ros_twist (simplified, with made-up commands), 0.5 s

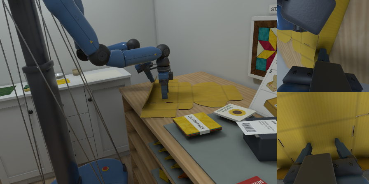R 517 -36 15, 1 0 -100, -22 -98 0, 80. L 462 86 61, 39 -9 -92, -90 16 -39, 0. Base. Camera 373 -1106 419, 0 94 -33, 99 -4 -10

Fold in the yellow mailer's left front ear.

right_twist: {linear: {x: 0.000, y: 0.000, z: 0.000}, angular: {x: 0.00, y: 0.00, z: 0.00}}
right_gripper: {position: 0.080}
left_twist: {linear: {x: -0.068, y: 0.132, z: -0.026}, angular: {x: -0.31, y: -0.05, z: 0.63}}
left_gripper: {position: 0.000}
cmd_vel: {linear: {x: 0.000, y: 0.000}, angular: {z: 0.000}}
